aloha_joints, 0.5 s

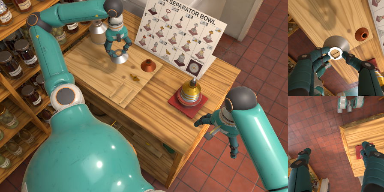R joints 151 82 -85 116 127 -100 -21, 386 -195 1075, 0 0 -100, 0 100 0, 126, tips 0 -75 146, 12 74 147, -12 74 147. L joints 121 106 -69 118 -65 102 22, 397 353 1007, -1 0 -100, 93 -37 -1, 28, tips 0 22 145, 12 -23 147, -12 -22 146. Torso joints 369. Base. Camera 16 -271 1814, 34 40 -85, 77 -64 0
[2.106, 1.843, -1.196, 2.059, -1.138, 1.784, 0.378, 0.22, 0.000, 0.022, 0.145, 0.012, -0.023, 0.147, -0.012, -0.022, 0.146, 2.629, 1.434, -1.484, 2.031, 2.215, -1.747, -0.373, 1.00, 0.000, -0.075, 0.146, 0.012, 0.074, 0.147, -0.012, 0.074, 0.147, 0.369, 0.000, 0.000, 0.000]

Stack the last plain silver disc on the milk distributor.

[2.263, 1.390, -1.265, 1.854, -1.153, 1.795, 0.932, 0.10, 0.000, 0.007, 0.139, 0.012, -0.011, 0.143, -0.012, -0.009, 0.143, 2.630, 1.435, -1.483, 2.031, 2.215, -1.747, -0.374, 1.00, 0.000, -0.075, 0.146, 0.012, 0.074, 0.147, -0.012, 0.074, 0.147, 0.369, 0.000, 0.000, 0.000]
